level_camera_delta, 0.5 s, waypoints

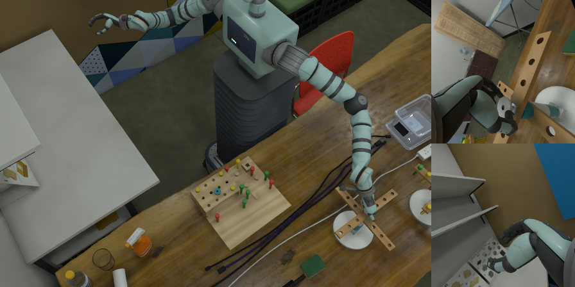R -549 1229 1283, -81 22 -55, -59 -15 80, 42, tips 13 12 104, 18 67 105, 3 67 105. L 569 1564 574, 23 97 8, -31 0 95, 19, tips 14 -17 91, 14 -60 91, 5 -38 54. Base. Camera 1809, -2 87 50, 100 3 0

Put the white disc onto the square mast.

R500500500500500500501i500500500m500500500 L501520500502500502485t500497499i501504499m500500500 B500500500
